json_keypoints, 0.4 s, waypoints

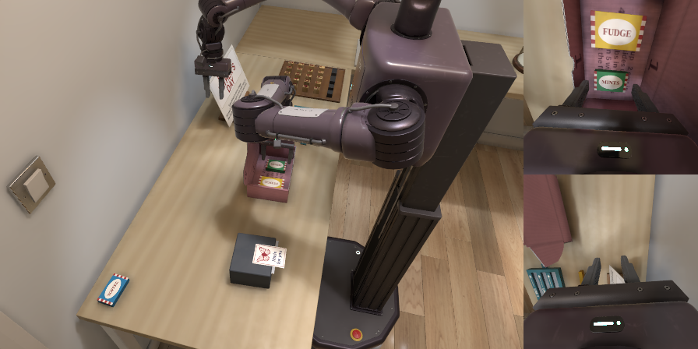R 564 -234 214, -3 17 -98, 100 -1 -3, 37. L 325 -138 53, 0 0 -100, 100 1 0, 80. Base. Camera 221 753 939, 12 -67 -74, -98 -20 2
{"right": {"points": [567.8, -254.9, 331.9, 535.4, -234.0, 214.7, 592.5, -234.4, 212.8]}, "left": {"points": [325.1, -138.5, 173.1, 375.1, -137.9, 53.2, 275.4, -138.9, 53.1]}, "base": [0.0, 0.0, 0.000]}

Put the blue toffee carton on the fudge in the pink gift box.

{"right": {"points": [567.6, -255.2, 331.8, 535.2, -233.7, 214.8, 592.3, -234.1, 212.8]}, "left": {"points": [303.1, -68.9, 237.0, 359.5, -74.3, 119.4, 258.7, -55.2, 115.0]}, "base": [0.1, 0.1, 0.000]}
